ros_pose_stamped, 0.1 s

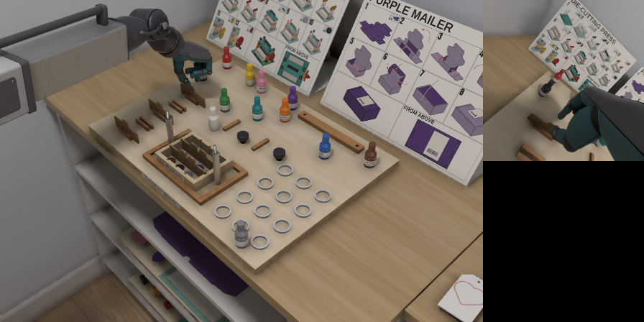R 743 404 83, 0 -1 -100, 96 29 0, 0, tips 21 35 122, 21 65 123, 5 29 74, -9 31 82, -18 33 72. Base. Camera 372 -724 868, 30 68 -67, 91 -42 -3
pose: {position: {x: 0.7432, y: 0.4042, z: 0.0825}, orientation: {x: 0.596, y: 0.803, z: -0.004, w: 0.004}}
gripper: {position: 0.0000}
thumb: {thumb_x: 0.0212, thumb_y: 0.0345, thumb_z: 0.1221}
index: {index_x: 0.0210, index_y: 0.0646, index_z: 0.1229}
middle: {middle_x: 0.0051, middle_y: 0.0288, middle_z: 0.0742}
ring: {ring_x: -0.0088, ring_y: 0.0311, ring_z: 0.0816}
little: {little_x: -0.0182, little_y: 0.0331, little_z: 0.0722}
base: {forward: 0.0000, left: 0.0000, turn_left: 0.000}

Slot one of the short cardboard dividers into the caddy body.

pose: {position: {x: 0.7407, y: 0.4042, z: 0.0672}, orientation: {x: 0.596, y: 0.803, z: -0.004, w: 0.004}}
thumb: {thumb_x: 0.0214, thumb_y: 0.0338, thumb_z: 0.1221}
middle: {middle_x: 0.0051, middle_y: 0.0286, middle_z: 0.0749}
ring: {ring_x: -0.0090, ring_y: 0.0312, ring_z: 0.0813}
little: {little_x: -0.0183, little_y: 0.0331, little_z: 0.0724}
